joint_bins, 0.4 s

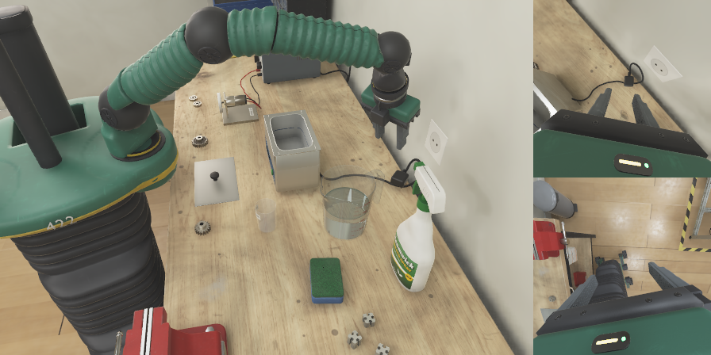R joints -1 -1 -2 105 0 76 -1, 400 -204 309, 0 0 -100, 0 -100 0, 110. L joints 40 48 -31 62 5 63 48, 321 736 191, -19 31 -93, 93 35 -7, 46. Torso joints 702. Base. Camera 908 203 753, -70 26 -66, 40 91 -6

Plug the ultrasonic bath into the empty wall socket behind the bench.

128 128 128 128 128 128 127 255 137 169 126 105 138 110 159 107 128 128 128 128
